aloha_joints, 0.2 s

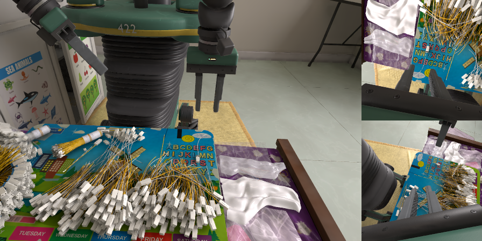R joints 8 31 16 116 40 46 30, 415 -6 272, -13 57 -81, 83 51 22, 21. L joints 11 31 0 124 -1 25 -7, 408 261 187, 0 0 -100, 5 -100 0, 35. Torso joints 364. Camera 920 247 474, -83 -9 -55, -12 99 2
[0.184, 0.540, 0.006, 2.170, -0.020, 0.431, -0.114, 0.31, 0.132, 0.536, 0.282, 2.019, 0.695, 0.809, 0.530, 0.19, 0.364]

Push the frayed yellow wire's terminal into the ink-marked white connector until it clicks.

[0.095, 0.578, 0.004, 2.178, -0.009, 0.381, -0.035, 0.31, 0.215, 0.589, 0.296, 2.045, 0.808, 0.792, 0.480, 0.19, 0.364]
